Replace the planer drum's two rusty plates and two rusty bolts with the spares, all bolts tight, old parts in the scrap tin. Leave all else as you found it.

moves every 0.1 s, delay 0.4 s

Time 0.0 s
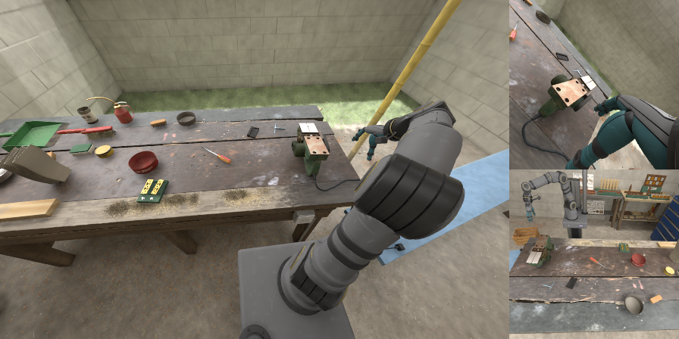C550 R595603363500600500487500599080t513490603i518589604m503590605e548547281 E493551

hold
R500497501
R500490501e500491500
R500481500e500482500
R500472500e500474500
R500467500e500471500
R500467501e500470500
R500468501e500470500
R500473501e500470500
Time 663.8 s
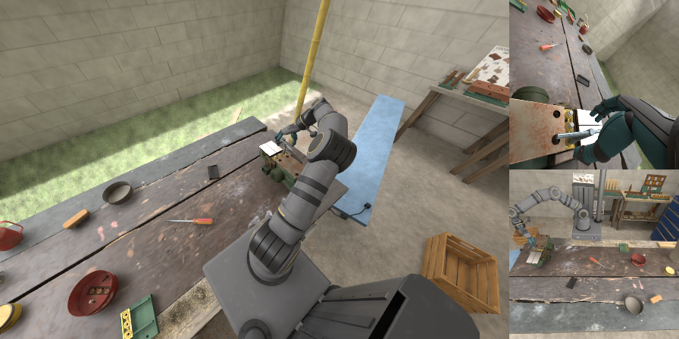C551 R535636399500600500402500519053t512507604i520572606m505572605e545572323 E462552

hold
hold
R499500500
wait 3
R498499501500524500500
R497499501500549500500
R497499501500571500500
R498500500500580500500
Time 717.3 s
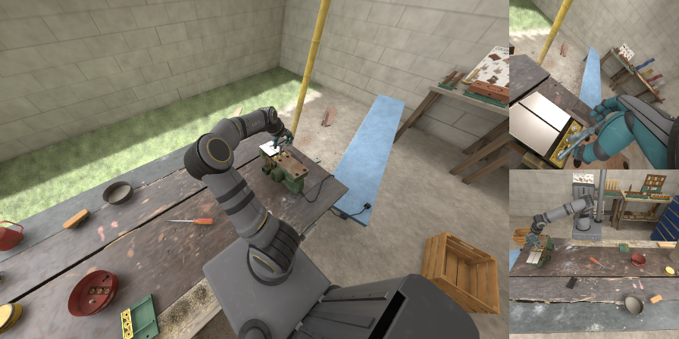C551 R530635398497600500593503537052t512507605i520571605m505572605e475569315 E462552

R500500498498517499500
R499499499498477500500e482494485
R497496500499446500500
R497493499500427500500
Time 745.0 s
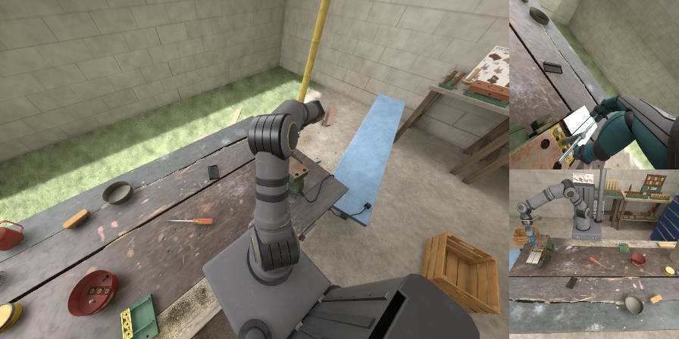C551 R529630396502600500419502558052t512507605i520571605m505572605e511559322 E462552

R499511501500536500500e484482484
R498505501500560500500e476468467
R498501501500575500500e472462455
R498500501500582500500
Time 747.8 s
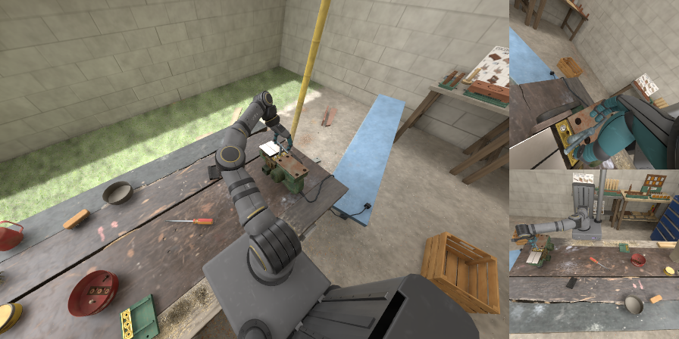C551 R531636397500600500583500444052t512507605i520571605m505572605e480597336 E462552

R499489496501415498500e528410454
R500492496501417498500e565401459
R500496495501417499500e597407467
R500497496501417499500e608430479
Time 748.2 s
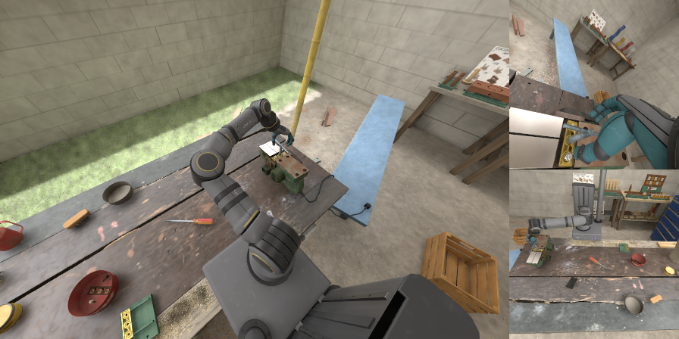C551 R530634398498600500598502518052t512507605i520571605m505572605e467589323 E462552

R500494498502415499500e594460495
R500491500504414500500e569488513
R500490501505413501500e548509531
R501494500504413502500e537524545
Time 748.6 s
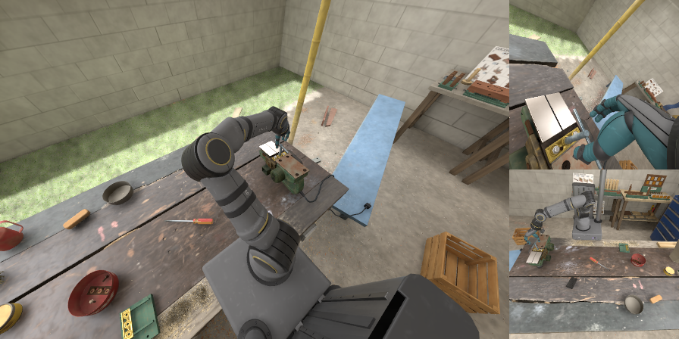C551 R529632397498600498549503587052t512507605i520571605m505572605e480562311 E462552

R502497500502413503500e534536553
R503500498500416503500
R503505498499436503500
R502510497499460502500
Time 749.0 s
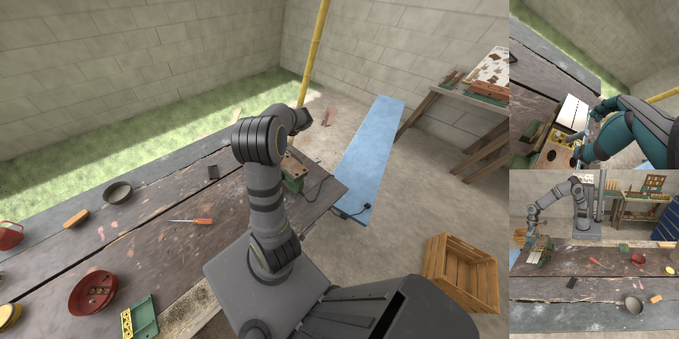C551 R529631396501600497465503593052t512507605i520571605m505572605e504553312 E462552

R501515498
R500517498500496501500
R499514500500521500500
R498509501500547500500
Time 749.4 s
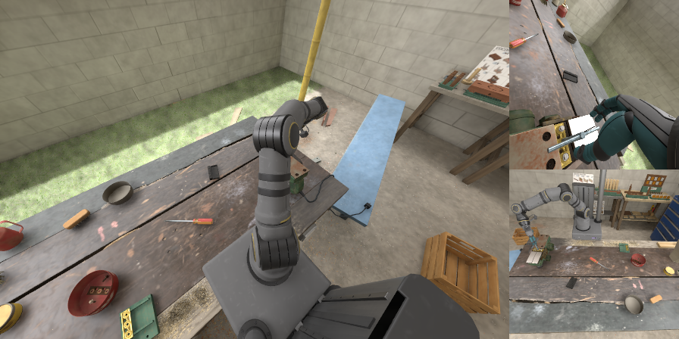C551 R529631396502600500406501534052t512507605i520571605m505572605e513563327 E462552

R498503501500568500500e474464461
R498500500500579500500
R499500500500584501500
R499500500500585500500e466475454
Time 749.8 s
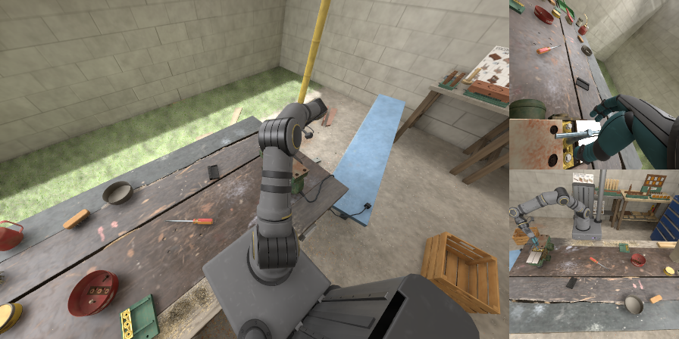C551 R530635396500600500403500523052t512507605i520571605m505572605e515567330 E462552

R500501500500584500500
R500501502501582500500e431511483
R500499504502580499500
R500496506503579498500
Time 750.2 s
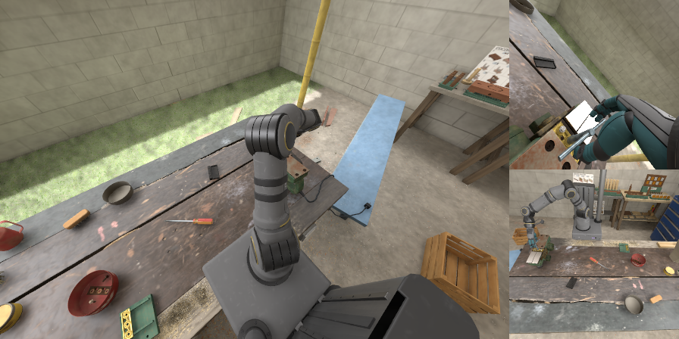C551 R529636397501600499443501582052t512507605i520571605m505572605e507556318 E462552

R499492506503579497500
R499491506502581496500
R500494504501584496500
R501498502500586496500
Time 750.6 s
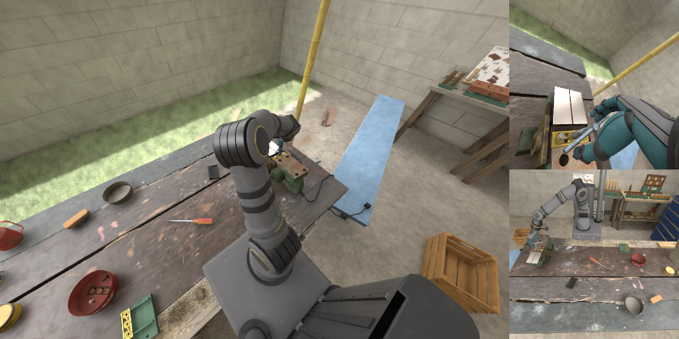C551 R529638396498600496526504596052t512507605i520571605m505572605e490556311 E462552

R503501500499587497500e525558551
R503502498499587497500
R503501497498574498500
R503501497498550498500
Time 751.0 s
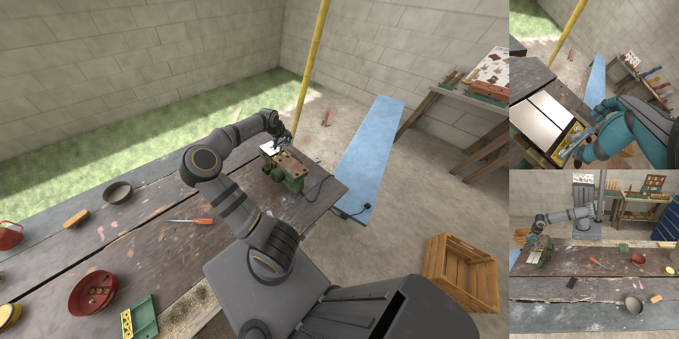C551 R530636398497600499589503546052t512507605i520571605m505572605e466582318 E462552

R501500498498513499500
R499498499499473500500e477498484
R497496500499443500500
R497492500500425500500
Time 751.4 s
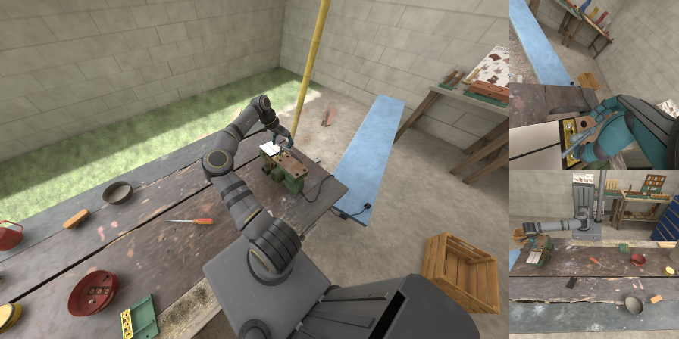C551 R530636398499600502592502461052t512507605i520571605m505572605e475597333 E462552

R497490499500418499500
R498489498500415498500e482438447
R499490497500415498500e510420451
R500490496501416498500e544405457
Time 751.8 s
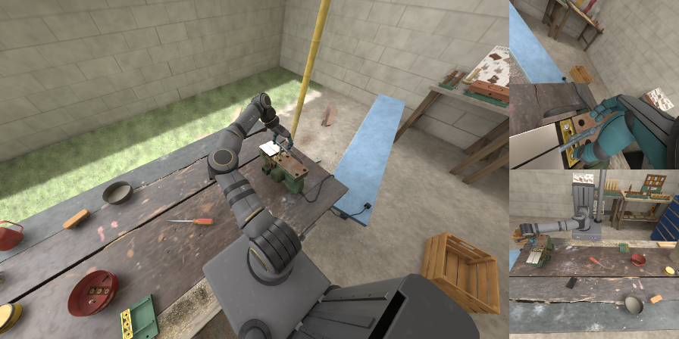C551 R530636398499600501594501465052t512507605i520571605m505572605e474597332 E462552

R500494495501417498500
R500496495501417499500
R500496497502416499500e602444486
R499492499503414500500e582474504
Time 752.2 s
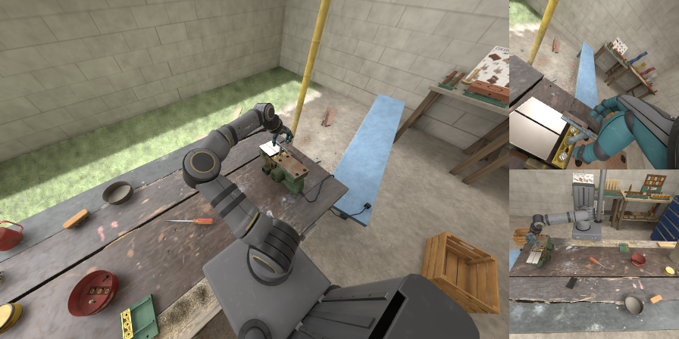C551 R529633398498600499587502549052t512507605i520571605m505572605e467581317 E462552

R500490501504413500500e557500523
R500492501504413501500e542517540
R502495500503413502500e536530550
R503498499501413503500e535540554
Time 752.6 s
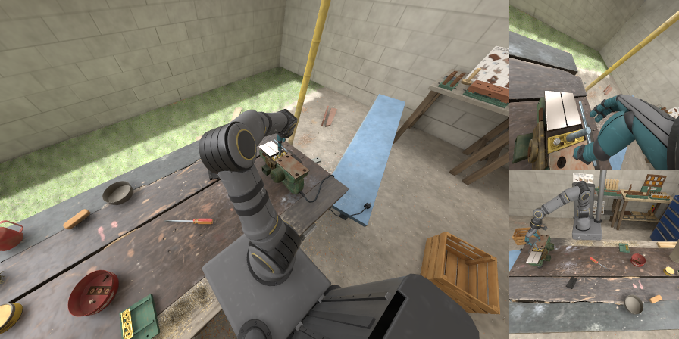C551 R529633396499600496520504598052t512507605i520571605m505572605e492555309 E462552

R503502498500424503500
R503507497499448503500
R502512497
R501516498
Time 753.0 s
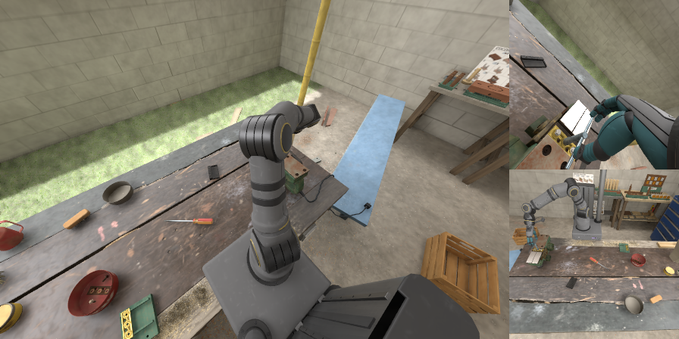C551 R529631396502600499436502577052t512507605i520571605m505572605e507556318 E462552

R500516499
R500512500500499500500
hold
R500503500
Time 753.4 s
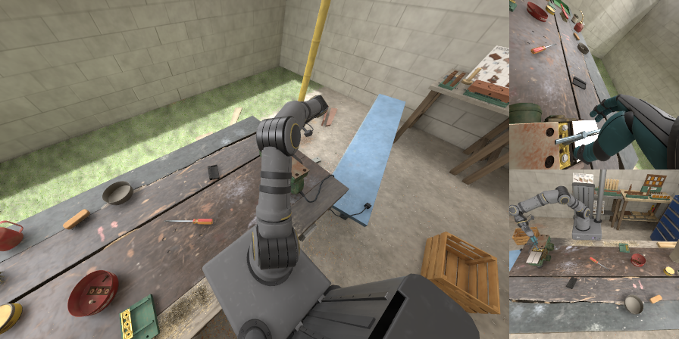C551 R530632396500600500402500522052t512507605i520571605m505572605e514566329 E462552

hold
hold
hold
R499499501500525500500
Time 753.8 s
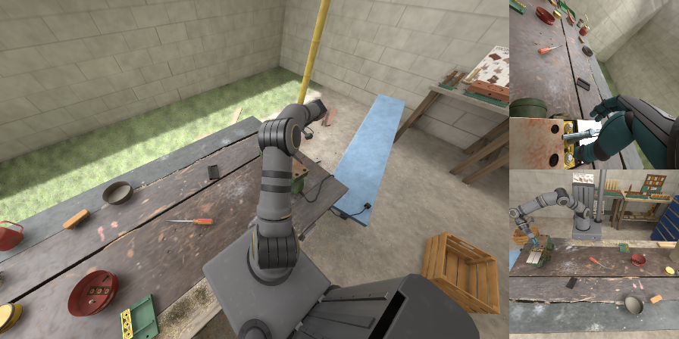C551 R530636396500600500402500519052t512507605i520571605m505572605e515568331 E462552

R498499501500550500500e480472472
R497499501500571500500
R497499500500580500500
R499500501500584500500
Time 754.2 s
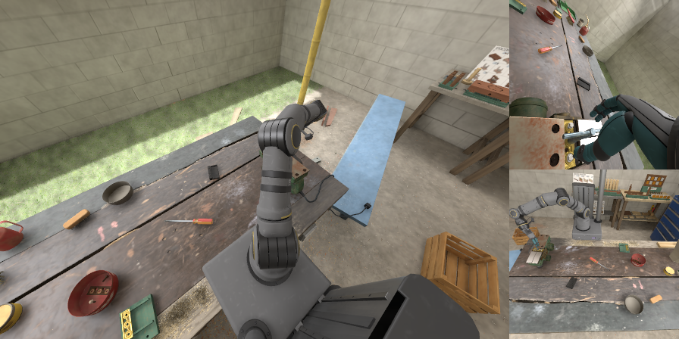C551 R530636396500600500402500519052t512507605i520571605m505572605e515568331 E462552

R499500501500585500500e465475455
R500501501500585500500
R500501501501584500500e425515485
R501499503502583499500
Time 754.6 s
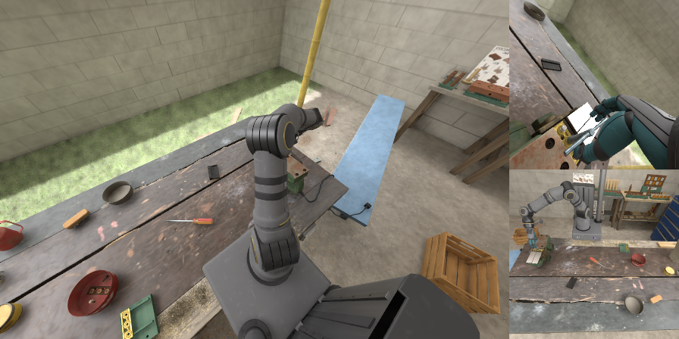C551 R529636397501600499436501577052t512507605i520571605m505572605e508559322 E462552

R500495505503582497500
R499491507503582496500
R499492506502583496500
R500495504501585496500
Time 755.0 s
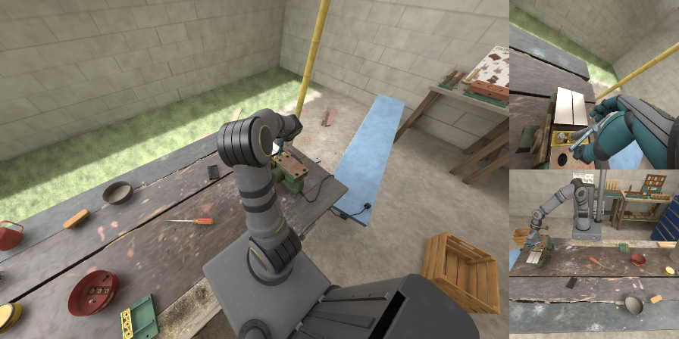C551 R529638396498600496519504598052t512507605i520571605m505572605e496554311 E462552

R501499502500586496500e506573547
R503501499499587497500
R503502498498586498500
R503502497498567498500
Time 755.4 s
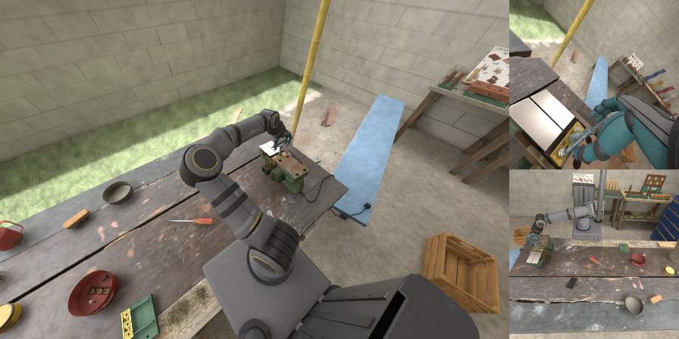C551 R530636398497600499586503550052t512507605i520571605m505572605e468578316 E462552

hold
R501500498498500499500e501504502
R499498499499463500500e469496477
R497495500499436500500
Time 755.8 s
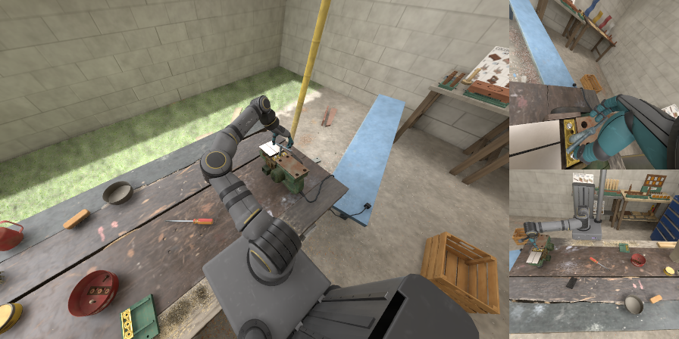C551 R530636398498600502593502464052t512507605i520571605m505572605e472596330 E462552

R497491499500422500500
R497489498500416499500e466452446
R498489497500414498500e489433449
R499490497500415498500e519415454
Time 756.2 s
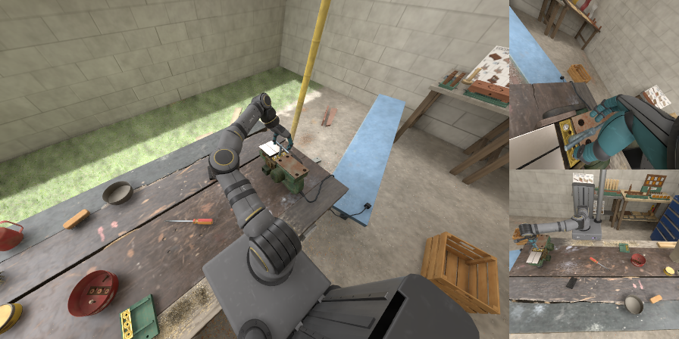C551 R530636398499600500592501462052t512507605i520571605m505572605e477598334 E462552

R500491496501417498500e555402459
R500495496501417499500e589403467
R500497496501417499500e605422477
R499495498502415499500e597452492
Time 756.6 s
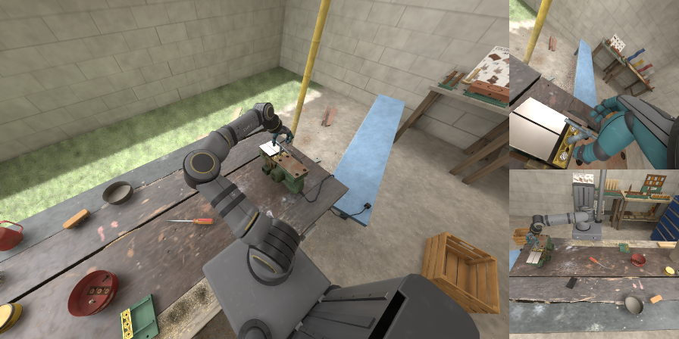C551 R529633398498600500589502545052t512507605i520571605m505572605e466586320 E462552

R499492499504414500500e575481510
R500490501504413501500e553505528
R501493500504413502500e540521543
R502496500503413502500
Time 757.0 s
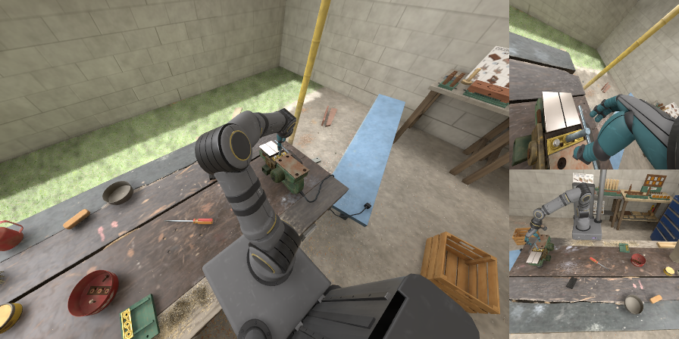C551 R529633396499600496524504597052t512507605i520571605m505572605e485558310 E462552

R503499499501414503500
R503503498500431503500
R503508497499456503500
R502514497
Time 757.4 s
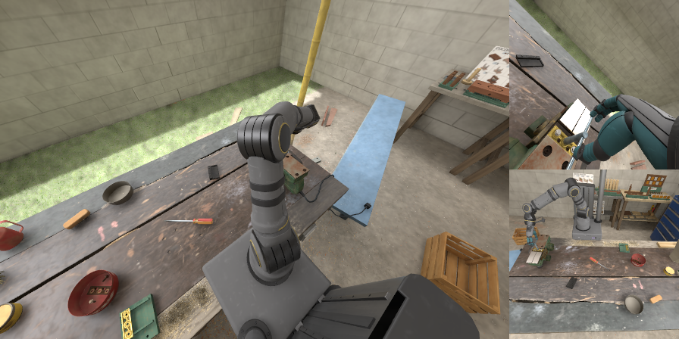C551 R529631396502600499439502579052t512507605i520571605m505572605e505555315 E462552

R500517498
R499515500500515500500
R498510501500541500500e483479480
R498504501500564499500e473466465
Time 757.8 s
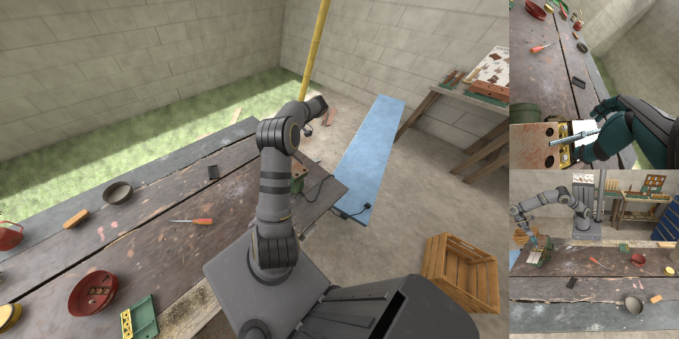C551 R529632396500600500403500523052t512507605i520571605m505572605e513565329 E462552

R498501500500578500500e469463455
R499500501500583500500
R499500501500586501500
R500501501500585500500e457486463
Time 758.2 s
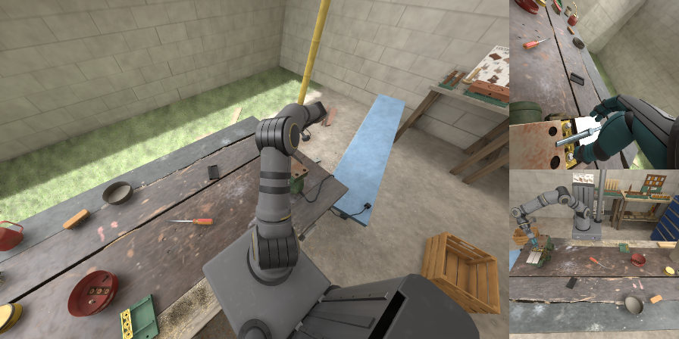C551 R529636396500600500408500539052t512507605i520571605m505572605e513566329 E462552

R500501501500584500500
R501500503501583499500
R500496505503582498500
R500492506503583497500
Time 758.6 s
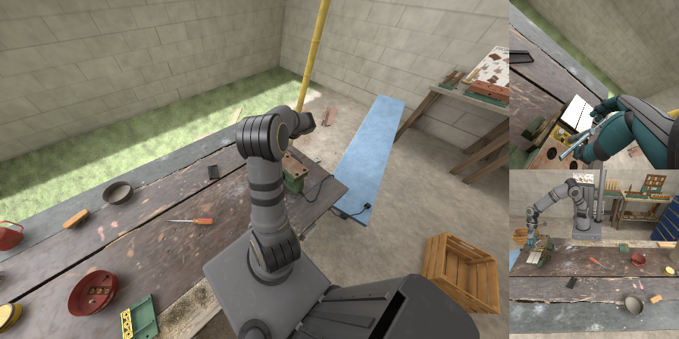C551 R529637397500600498469502595052t512507605i520571605m505572605e504555316 E462552

R499492506503583496500
R500494504501585496500e463598536
R501498502500586496500e497580545
R502501500499587497500
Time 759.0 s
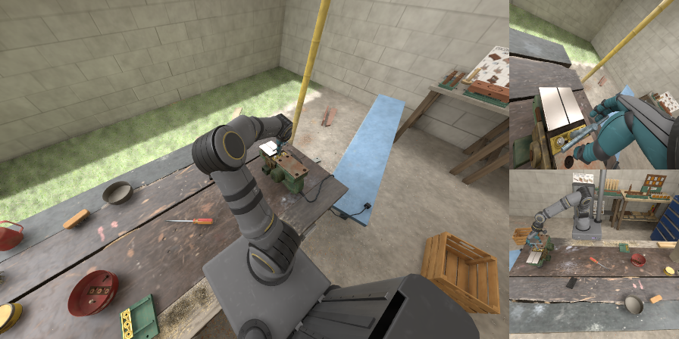C551 R530638396497600497552504585052t512507605i520571605m505572605e482561312 E462552

R503502499498587497500
R503502497498574497500
R503501497498550498500
hold
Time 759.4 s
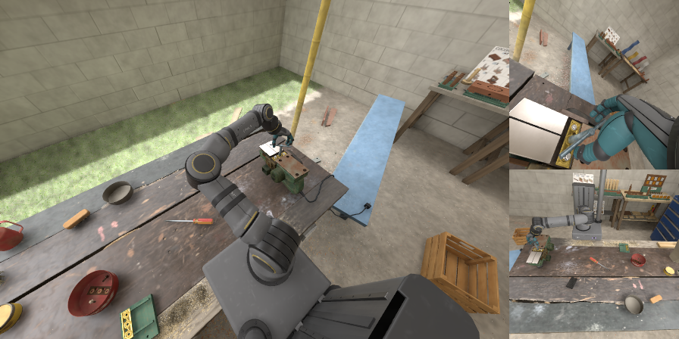C551 R530636398497600501599503515052t512507605i520571605m505572605e466589321 E462552

hold
R500500499499504500500
hold
hold
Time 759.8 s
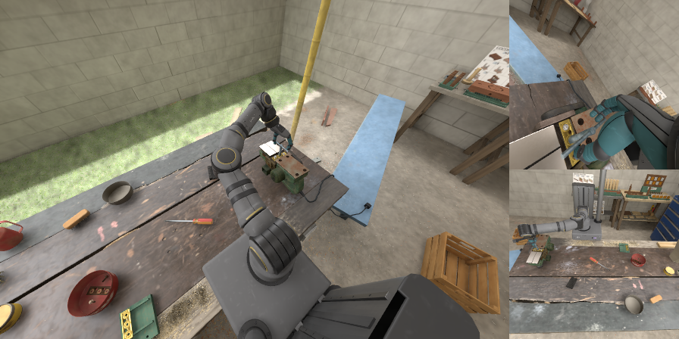C551 R530636398500600501584500446052t512507605i520571605m505572605e478598335 E462552

hold
R499498501500475500500e476498485
R498497501500450501500
R497493501500428500500e445483454
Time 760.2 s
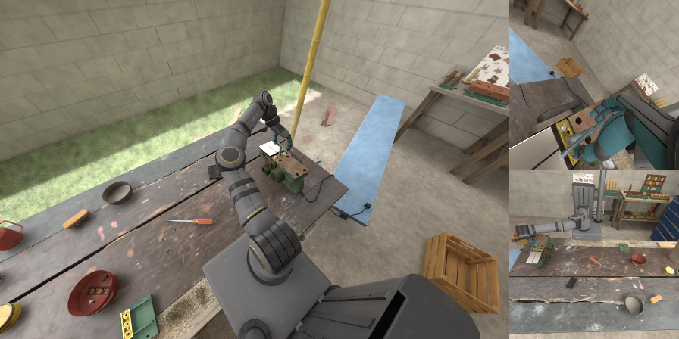C551 R531636397500600500581500441052t512507605i520571605m505572605e481598337 E462552

R497490499500419500500e452468447
R498489498500415499500e468451446
R499489497501415498500e493429449
R499490496501415498500e524411454
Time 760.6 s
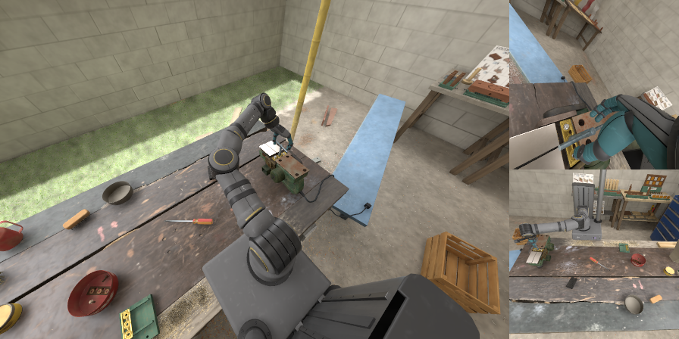C551 R530636398499600500594501465052t512507605i520571605m505572605e477598334 E462552

R500492496501417498500
R500495496501417499500
R500497496501417499500
R499494498503415500500e594457495
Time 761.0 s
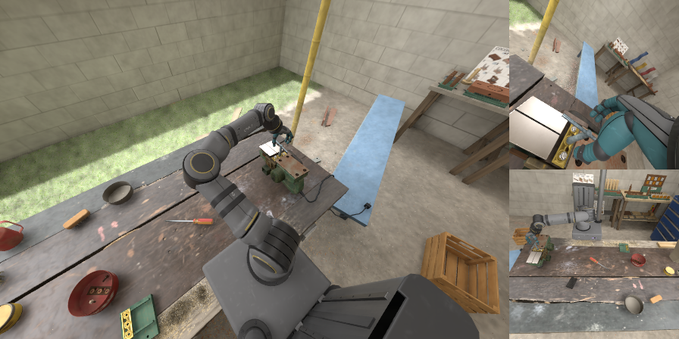C551 R529633398497600499587503549052t512507605i520571605m505572605e466585319 E462552

R499491500504414500500e570486513
R500490501505413501500e549508532
R501494500504413502500e539524545
R503497499502413502500e536535553
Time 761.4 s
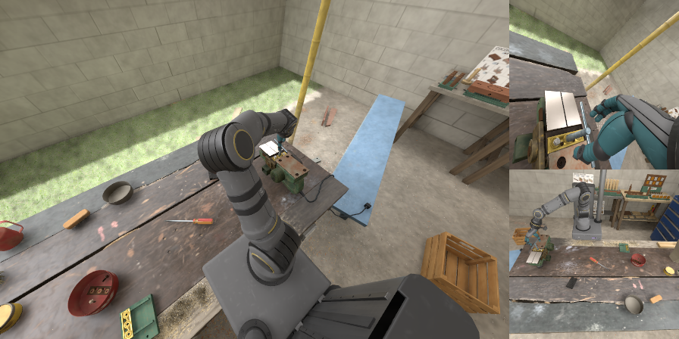C551 R529633396499600496519505598052t512507605i520571605m505572605e487557310 E462552

R503500498501416503500
R503504498500436503500
R503510497499460502500
R502515498
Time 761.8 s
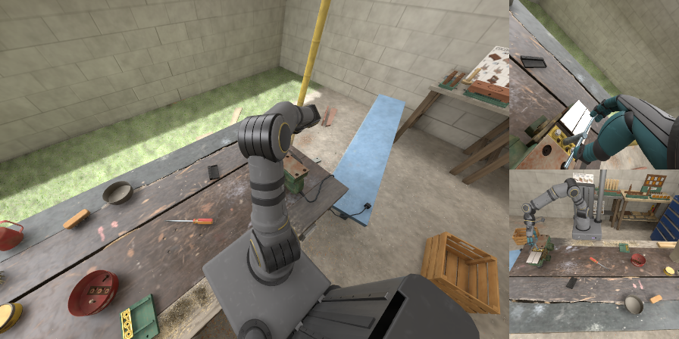C551 R529631396502600499436502577052t512507605i520571605m505572605e505555316 E462552

R500517499499496501500
R499514500499521500500
R498509501500546500500e481476477
R497503501500568500500e472464462
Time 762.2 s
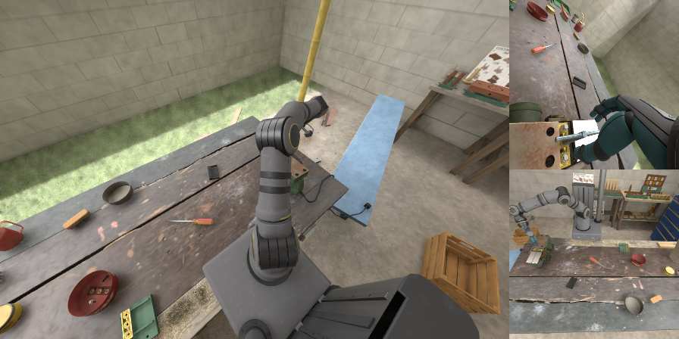C551 R530632396500600500402500522052t512507605i520571605m505572605e513566329 E462552

R498501500500579500500
R499500500500584500500
R500500500500586500500e465475453
R500501500500585500500
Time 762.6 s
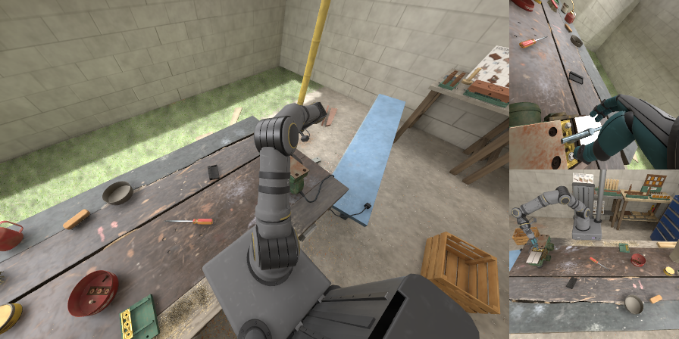C551 R529636396500600500410501543052t512507605i520571605m505572605e512565329 E462552

R500501501501584500500e428514482
R500499504502582499500
R500495506503582497500
R499492507503582496500
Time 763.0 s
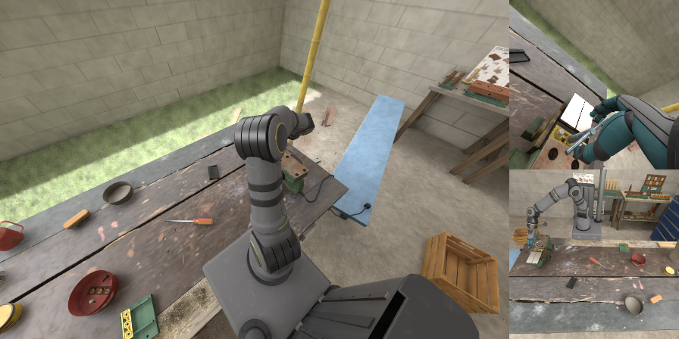C551 R529637396500600498474502596052t512507605i520571605m505572605e503555315 E462552

R499492506502584496500
R500495504501585496500
R502499501500587496500e505573546
R503501499499587497500
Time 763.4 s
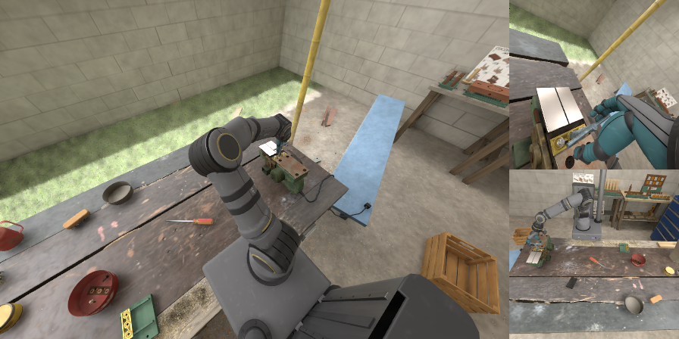C551 R530638396497600497556504583052t512507605i520571605m505572605e480563313 E462552

R504502498499587497500
R503502497498569498500
R503501497498544498500
R501499498498504499500e504504503
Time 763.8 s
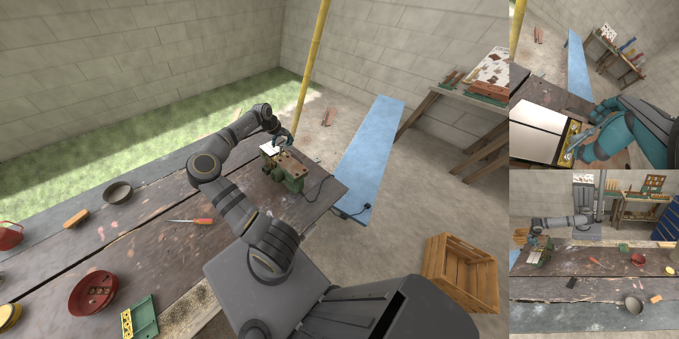C551 R530636398498600501599502510052t512507605i520571605m505572605e466590322 E462552

R499498499499467500500
R497495500500438501500e453488462
R497491500500423500500
R498489499500417499500
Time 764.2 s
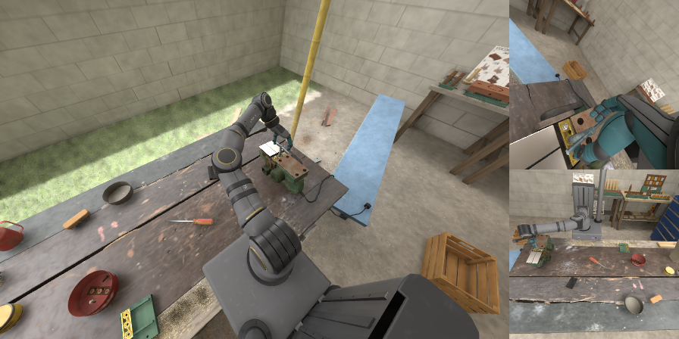C551 R530637397500600501584500445052t512507605i520571605m505572605e479598336 E462552

R498488498500415498500
R499489497501415498500e514415453
R499491496501416498500
R500495495501417498500
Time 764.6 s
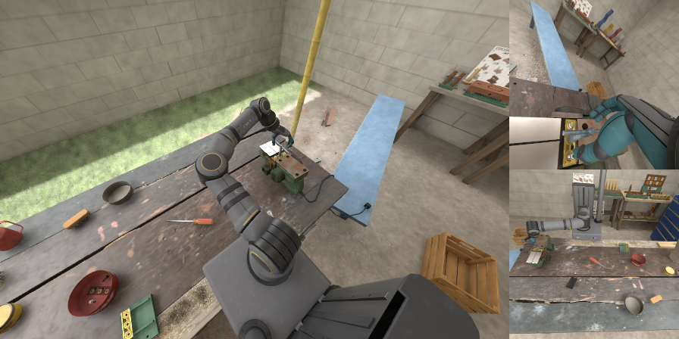C551 R530635398498600500600502500052t512507605i520571605m505572605e470595328 E462552

R500497496501417499500
R500496497502416499500e599448491
R500492500503414500500e577479509
R500490500504413500500e554503527
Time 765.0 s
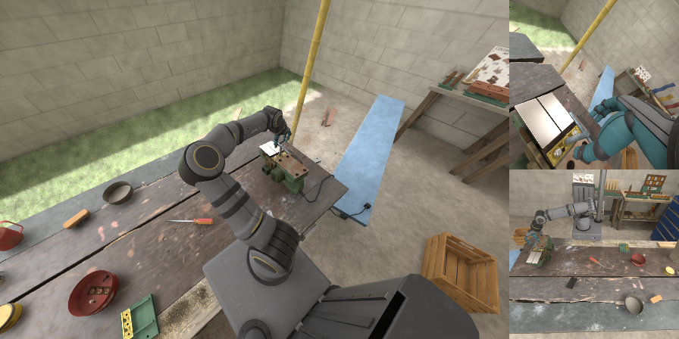C551 R529632397498600499563502577052t512507605i520571605m505572605e470573314 E462552

R501492501504413501500e542520542
R502496500503413502500e537532551
R503499499501413503500e536542554
R503503497500429503500
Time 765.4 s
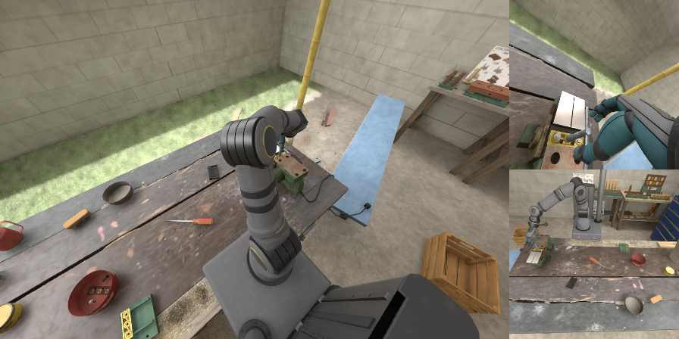C551 R529633396501600496482504598052t512507605i520571605m505572605e497553310 E462552

R502508497499453503500
R502513497
R501517498
R500516499
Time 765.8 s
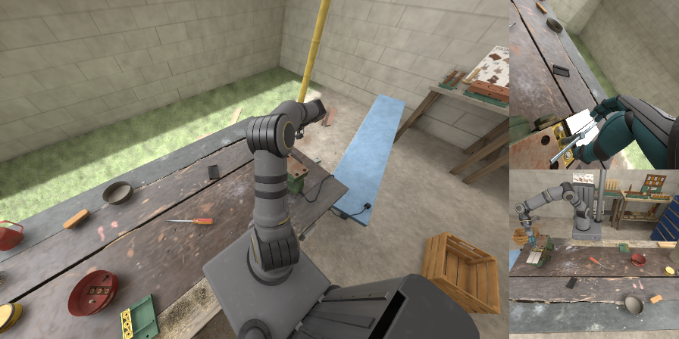C551 R529631397502600501412502547052t512507605i520571605m505572605e509560323 E462552

hold
hold
hold
hold
